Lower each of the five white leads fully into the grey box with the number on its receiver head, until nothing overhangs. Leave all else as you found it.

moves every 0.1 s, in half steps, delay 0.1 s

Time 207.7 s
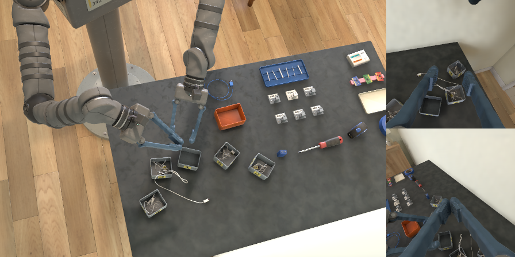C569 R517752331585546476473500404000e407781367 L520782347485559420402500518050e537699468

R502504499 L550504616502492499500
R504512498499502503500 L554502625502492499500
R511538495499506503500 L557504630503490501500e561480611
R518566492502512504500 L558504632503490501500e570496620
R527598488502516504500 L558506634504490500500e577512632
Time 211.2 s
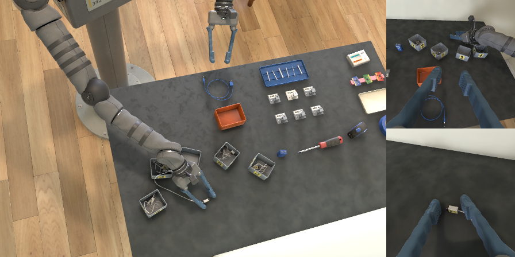C569 R551853308561557446434500425040e445798391 L552784420501562421400500499036e572720549

R500502500500500500460
hold
hold
hold
hold
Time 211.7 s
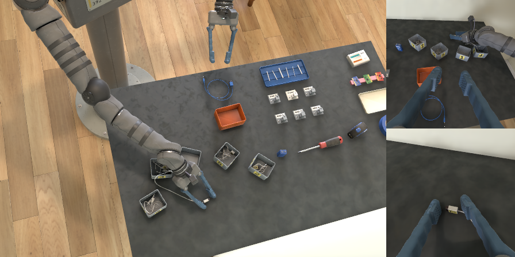C569 R551854308561557446434500425026e445798391 L552784420501562421400500499036e572720549

hold
hold
hold
hold
hold
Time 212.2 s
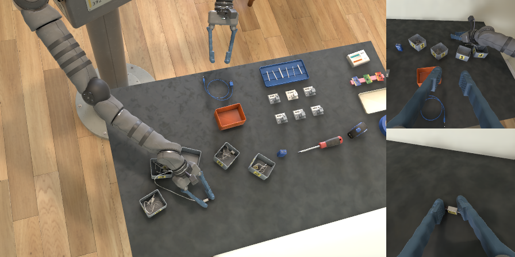C569 R551854308561557446434500425025e445798391 L552784420501562421400500499036e572720549

hold
hold
hold
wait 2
R499490503
R497476503
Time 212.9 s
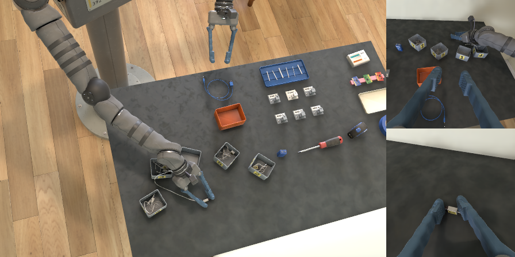C569 R551854308561557446434500425025e444798391 L552784420501562421400500499036e572720549

R493452508497500499500
R487430510e456532489
R484408514497500497500
R482390515496498495500
R481376515495498494500
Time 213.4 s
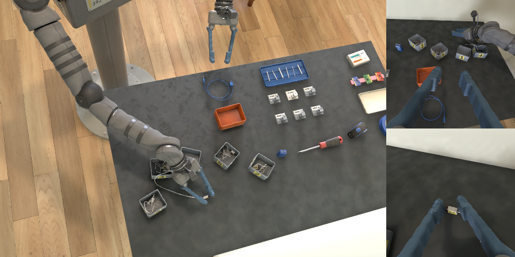C569 R549843310562556445434500425025e438802390 L552784420501562421400500499036e572720549

R481366515495496494500
R481360517495496494500
R481358515495494494500e475488478
R481356515494494492500
R481356515494494492500
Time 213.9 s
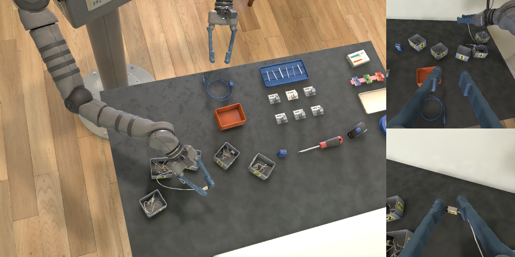C569 R545815313565551444435500424025e429803385 L552784420501561421400500499036e572720549

R481356515494496492500
R481358517495496494500
R481358517495496494500e503462477
R481358517495494494500e505458478
R480358518494494492500e506456480
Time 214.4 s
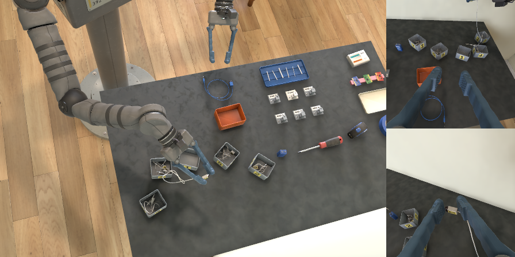C569 R540782317570544444438500421025e428795379 L552784420501562421400500499036e572720549

R478358519494494492500e505452478
R475358522493494490500e504452479
R471360524493494490500e501452478
R468362527492494488500e500454480
R468364527491494489500e500452480
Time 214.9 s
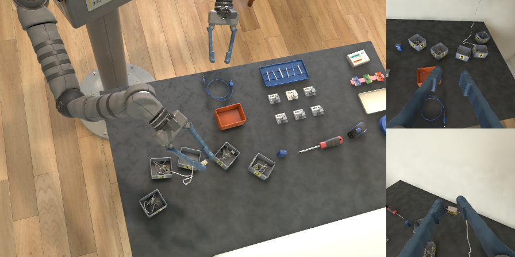C569 R535752321576537446442500419025e428785374 L552784420501562421400500499036e572720549

R474372525492494488500e503450483
R480382520493496490500e507446486
R487392515495496494500e512444488
R492402512496498495500
R495406509496498495500
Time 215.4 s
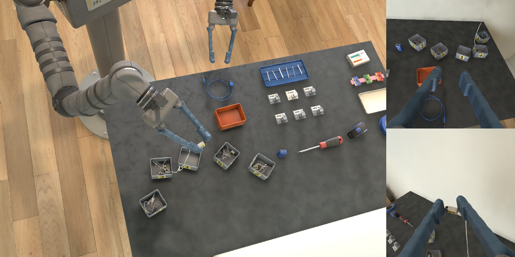C569 R530727326580528447444500417025e430774371 L552784420501562421400500499036e572720549

R497410508498498495500
R497412508
R497416508498498496500
R499426507e519450503
R500442504498500496500
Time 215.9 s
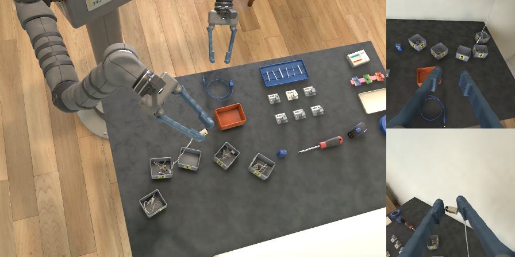C569 R530710327581526447445500416025e432763370 L552784420501562421400500499036e572720549

R499464503
hold
R500494500
hold
hold
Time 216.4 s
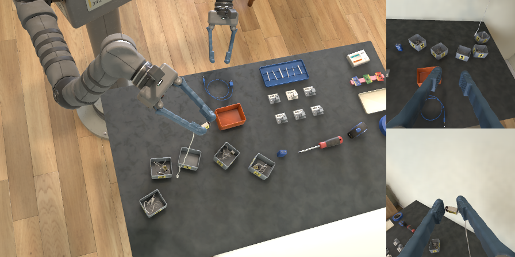C569 R530702328581524447445500416025e435758371 L552784420501562421400500499036e572720549

hold
hold
hold
hold
hold
